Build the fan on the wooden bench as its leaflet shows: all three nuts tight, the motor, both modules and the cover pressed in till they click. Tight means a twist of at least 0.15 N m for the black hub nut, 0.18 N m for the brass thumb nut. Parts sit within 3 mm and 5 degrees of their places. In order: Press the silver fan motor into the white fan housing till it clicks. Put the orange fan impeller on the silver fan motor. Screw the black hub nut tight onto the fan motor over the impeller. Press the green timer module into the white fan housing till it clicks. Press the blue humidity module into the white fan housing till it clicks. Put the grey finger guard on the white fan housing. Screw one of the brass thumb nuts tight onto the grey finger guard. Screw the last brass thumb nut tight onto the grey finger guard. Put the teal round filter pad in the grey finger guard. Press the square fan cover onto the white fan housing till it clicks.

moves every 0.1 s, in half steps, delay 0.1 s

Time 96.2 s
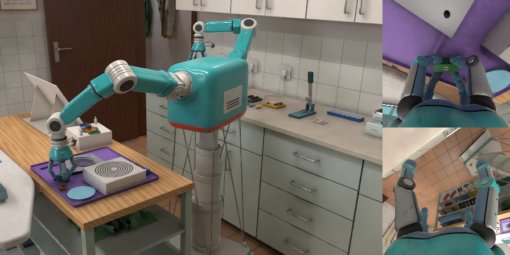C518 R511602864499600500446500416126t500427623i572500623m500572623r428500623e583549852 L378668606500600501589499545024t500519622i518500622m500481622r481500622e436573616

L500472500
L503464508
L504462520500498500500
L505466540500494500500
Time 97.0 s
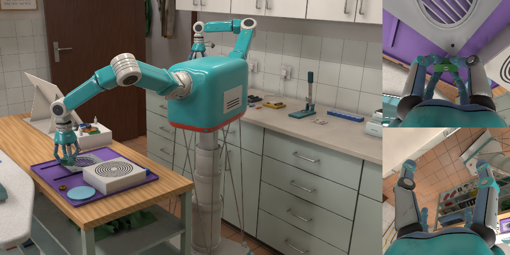C518 R511602864499600500446500416126t500427623i572500623m500572623r428500623e583549852 L379656623500600501583499555024t500518622i518500622m500481622r481500622e441566616

L512472603500466500500
L510472604500466500500
L508474604500466500500
L508474606500468500500
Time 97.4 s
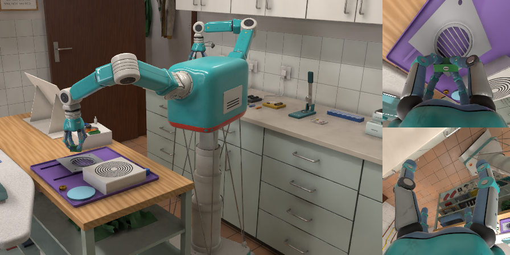C518 R511602864499600500446500416126t500427623i572500623m500572623r428500623e583549852 L382651646500600500567499574024t500518622i518500622m500481622r481500622e440566616

L510472606500468500500
L510472606502466500500
L510474604502466500500
L510476604500466500500
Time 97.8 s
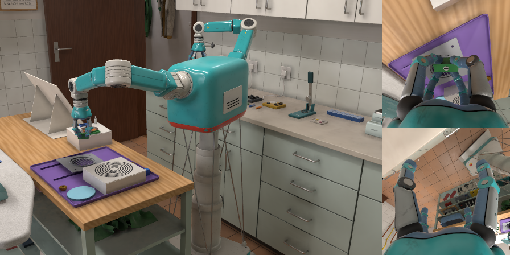C518 R511602864499600500446500416126t500427623i572500623m500572623r428500623e583549852 L384645672500600501544499590024t500518622i518500622m500481622r481500622e430573620

L510478606500466500500
L510484606500468500500
L511490597500470500500
L510496573500478500500e457526543
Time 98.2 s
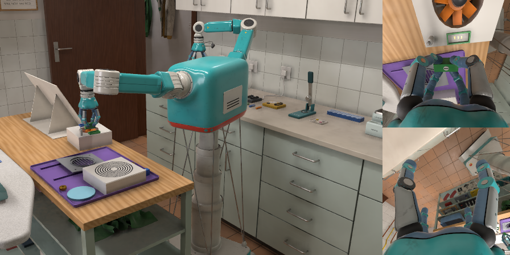C518 R511602864499600500446500416126t500427623i572500623m500572623r428500623e583549852 L386642695501600501521499598024t500518622i518500622m500481622r481500622e417582630

L505498546e474510530
L504502520
L500504506500498500500
L500502500
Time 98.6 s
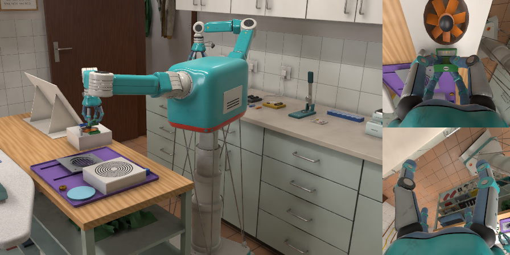C518 R511602864499600500446500416126t500427623i572500623m500572623r428500623e583549852 L387643701501600501516499599024t500518622i518500622m500481622r481500622e413584634

hold
hold
hold
hold
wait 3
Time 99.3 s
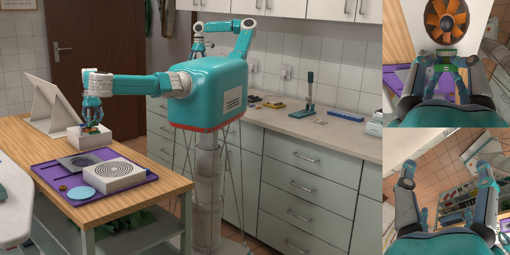C518 R511602864499600500446500416126t500427623i572500623m500572623r428500623e583549852 L387643701501600501516499599024t500518622i518500622m500481622r481500622e413584634

hold
L502516500502502502500t500489494i482500491m499517492r517500492
L504532500504504504500t500486493i479500488m499521489r521500489
L504532500t500486492i478500487r522500488
L502522500
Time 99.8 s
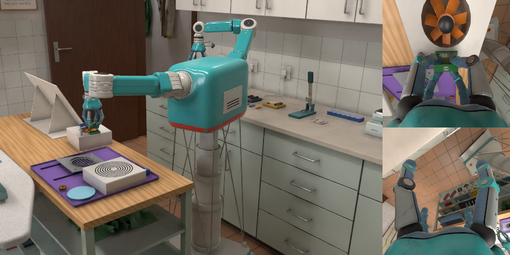C518 R511602864499600500446500416126t500427623i572500623m500572623r428500623e583549852 L387648701499600502518498598024t500518622i518500622m500481622r482500622e414586634

L500516500m499521488
L500514500
L500516500
L500518500
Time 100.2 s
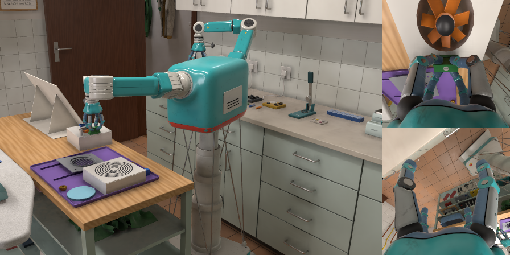C518 R511602864499600500446500416126t500427623i572500623m500572623r428500623e583549852 L387652701499600502518498598023t500518622i518500622m500481622r482500622e413588634

L500518500
L500514500
hold
hold
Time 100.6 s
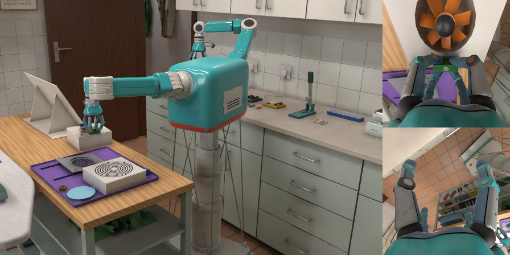C518 R511602864499600500446500416126t500427623i572500623m500572623r428500623e583549852 L387653701499600502518498598023t500518621i518500622m500481622r482500622e413588634

L500506500t500490495i483500492m500517492r517500492
L500500500t500496499i494500498m500506498r506500498
Lt500501500i501500500m500499500r499500500
Lt500502500i502500500m500498500r498500500
Lt500503500i503500500m500497500r497500500
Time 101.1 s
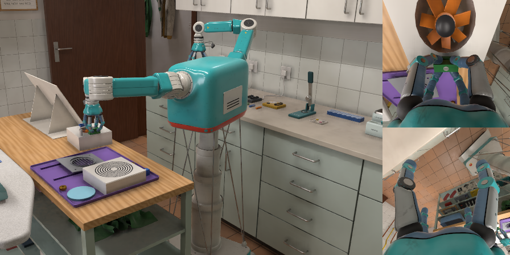C518 R511602864499600500446500416126t500427623i572500623m500572623r428500623e583549852 L387653701499600502518498598027t500519622i519500622m500480622r480500622e413588634

Lt500504500i504500500m500496500r496500500
Lt500506501i507500501m500494501r493500501
Lt500505501i507500501m500492502r492500502
L502494498i504500501m500492502
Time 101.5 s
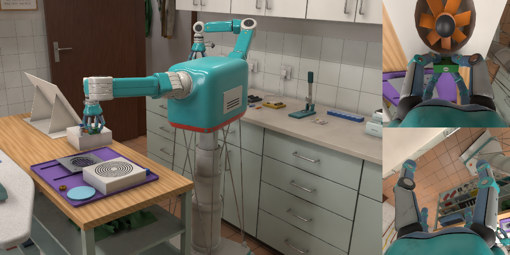C518 R511602864499600500446500416126t500427623i572500623m500572623r428500623e583549852 L387653702499600502518498598034t500525622i524500623m500477621r475500622e413588634

L500488498i502500500m500491502r498500500
L500480500m500498501
L500472500t500501500m500501500
L502468500
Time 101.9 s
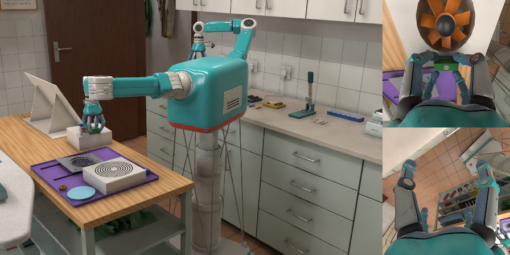C518 R511602864499600500446500416126t500427623i572500623m500572623r428500623e583549852 L387651701499600502518498598043t500527623i527500623m500470624r472500623e413587634

L502462498
L500458498
L500466500m500501500
L502478500
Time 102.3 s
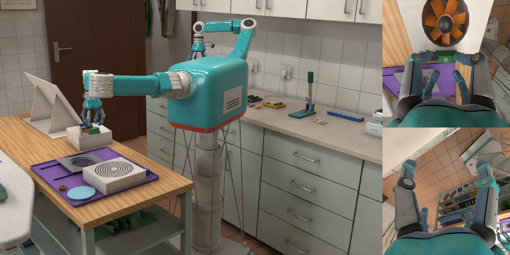C518 R511602864499600500446500416126t500427623i572500623m500572623r428500623e583549852 L387643701499600502518498598043t500528623i527500623m500472623r472500623e414584633

hold
hold
hold
B500500502
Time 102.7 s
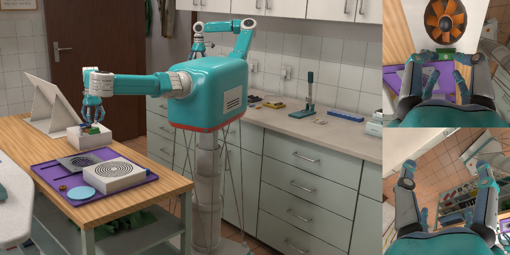C518 R511602864499600500446500416126t500427623i572500623m500572623r428500623e583549852 L387642701499600502518498598042t500528623i527500623m500472623r472500623e414584633

B501500511
B501500526
L500496498 B501501541
R500496498 L502496496 B502502553
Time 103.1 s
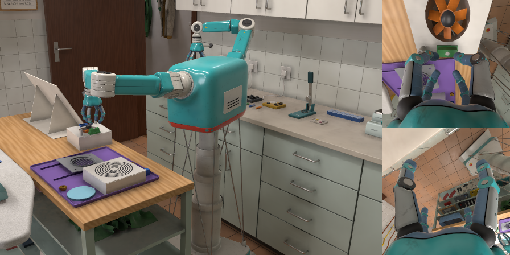C518 R504602864499600500450500413126t500427623i572500623m500572623r428500623e574549856 L389642695499600502513498599042t500528623i527500623m500472623r472500623e421584627

B503503561
R496498500 B504504567
B504505570
L500498498 B504508567
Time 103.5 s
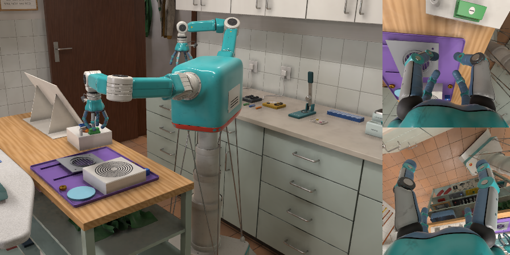C518 R478602860499600500468499405126t500427623i572500623m500572623r428500623e547549866 L398641672498600502494498600042t500528623i527500623m500472623r472500623e444584611

R500498498 B503509563
B503511554
B503513544
B503515534
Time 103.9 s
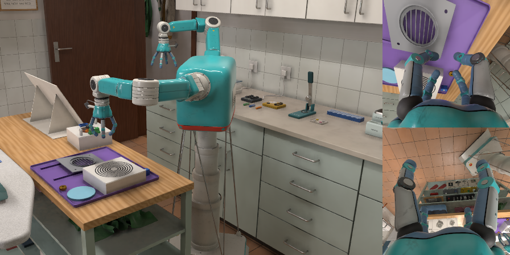C518 R455602851499600500486500401126t500427623i572500623m500572623r428500623e523549870 L411641652498600502475498597042t500528623i527500623m500472623r472500623e466584601

L498498502 B502516521
R502496502
R506496504 L502494504
hold
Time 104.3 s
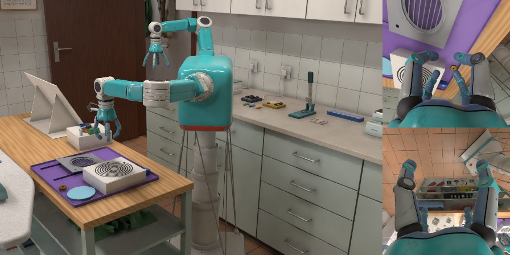C518 R449602849500600500491500400126t500427623i572500623m500572623r428500623e519549871 L414642648498600502471498596042t500528623i527500623m500472623r472500623e469584599

R502496498 L500496498
L500498498
hold
hold
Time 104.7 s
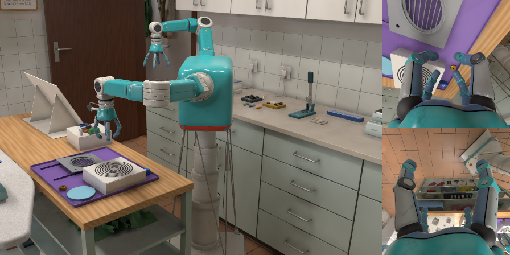C518 R449602849500600500491500400126t500427623i572500623m500572623r428500623e519549871 L414642648498600502471498596042t500528623i527500623m500472623r472500623e469584599

hold
L513502491500488500500t500499500i499500500m500501500r501500500 B500500500
L529506482500474500500t500498499i496500499m500505498r503500499
L542508475500464500500t500494498i491500497m500510497r509500497
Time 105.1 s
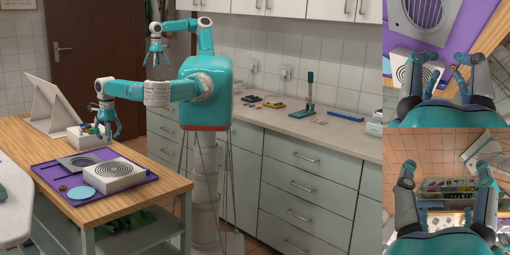C518 R449602849500600500491500400126t500427623i572500623m500572623r428500623e519549871 L416642646498600501465498593041t500527623i527500623m500473623r473500623e473582598

L550512470500456498500t500499500i498500500m500502500r502500500
L559516463502446498500t500497500i495500499m500505499r505500499
L567518459502440498500t500502502i504500502m500495502r496500502
L571518456500436498500t500502501
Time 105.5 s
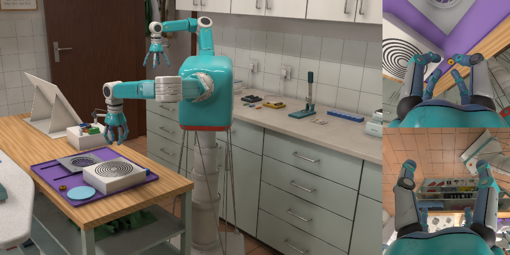C518 R449602849500600500491500400126t500427623i572500623m500572623r428500623e518549871 L428646639499600502433498574031t500524622i522500622m500479622r478500622e486575595

R502498500 L571518456500434498500
L571518454500436498500
L571518456500438498500m500499500
L565516461500442498500i501500500
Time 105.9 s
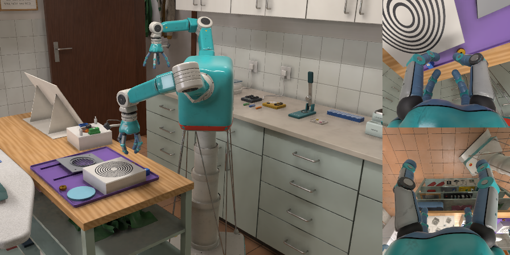C518 R449602849500600500491500400126t500427623i572500623m500572623r428500623e518549871 L443651629500600501406499533039t500526623i525500623m500474623r474500623e501564597

L556514466500450498500
L538510475500464500500
L523504486498478500500e518492505
L512500493498490498500
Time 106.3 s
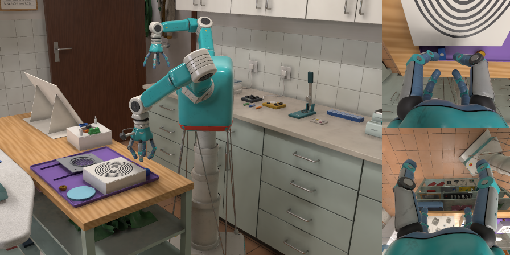C518 R449602849499600500491500400126t500427623i572500623m500572623r428500623e518549871 L454654623500600501400500500039t500526623i526500623m500474623r474500623e508558600

L506498496500496500500
hold
L502498500
hold
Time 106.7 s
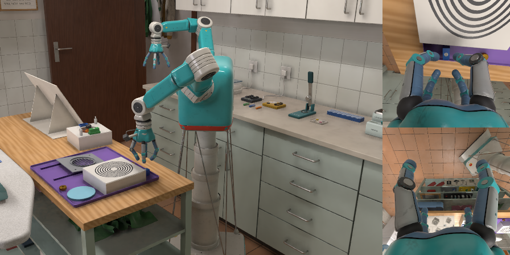C518 R449602849499600500491500400126t500427623i572500623m500572623r428500623e519549871 L455654622500600501400500497039t500526623i526500623m500474623r474500623e509558600

hold
hold
hold
hold
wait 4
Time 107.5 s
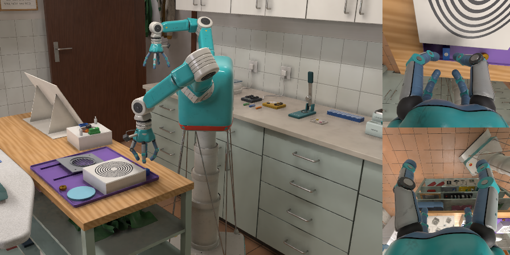C518 R449602849499600500491500400126t500427623i572500623m500572623r428500623e519549871 L455655622500600501400500497039t500526623i526500623m500474623r474500623e509558600

L502510502
L504524506500502500500
L506530506
L506530506
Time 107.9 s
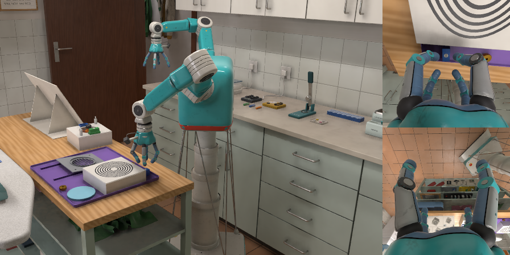C518 R449602849499600500491500400126t500427623i572500623m500572623r428500623e519549871 L456659623500600501400500498039t500526623i526500623m500474623r474500623e506560599

L506530506
L502528502
L498522496
L493516492
